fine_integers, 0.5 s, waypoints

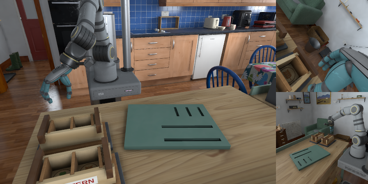R 459 -191 173, 2 -3 -100, 24 -97 4, 44, tips 12 11 105, 18 67 105, 4 68 105. Base. Camera 1011 -69 444, -86 24 -45, 27 96 0
45950,-19075,17343,30855,3728,269,4446,1247,1050,10458,1793,6737,10533,378,6776,10543,0,0,0

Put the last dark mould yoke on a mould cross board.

39685,-10841,19963,30172,8684,9,4453,1245,1031,10441,1789,6748,10531,382,6784,10538,-3,11,0
